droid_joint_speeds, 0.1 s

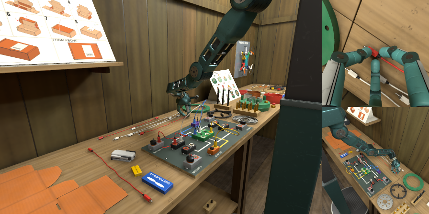R joints 13 35 37 -63 -71 -80, 528 -247 20, -1 -33 -94, 1 94 -33, 18, tips 0 -17 153, 15 9 152, -15 9 152. Torso joints 735. Base. Camera -172 689 396, 69 -68 -27, -71 -71 -3

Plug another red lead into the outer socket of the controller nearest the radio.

[0.06, 0.12, -0.29, -0.06, 0.12, 0.13, 0.88, 0.000, 0.000, 0.000, 0.000, 0.000, 0.000, 0.000, 0.000, 0.000, -0.001, 0.000, 0.000, 0.00]
